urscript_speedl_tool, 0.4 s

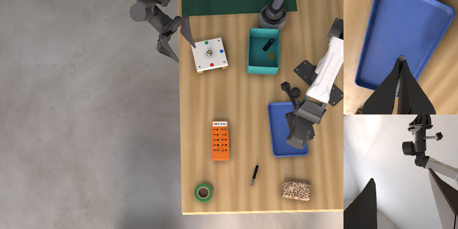R -50 1420 761, 69 17 -71, 71 5 70, 75. L 305 1556 563, -3 100 7, 98 2 20, 6. Camera 1627, -6 93 36, 100 7 0

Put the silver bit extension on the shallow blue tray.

speedl(in_tool([-0.001, 0.000, 0.000, 0.00, 0.00, 0.00]), a=5) # right
rq_move(1) # right
speedl(in_tool([0.003, -0.004, 0.058, -0.04, 0.12, -0.02]), a=5) # left
rq_move(255) # left
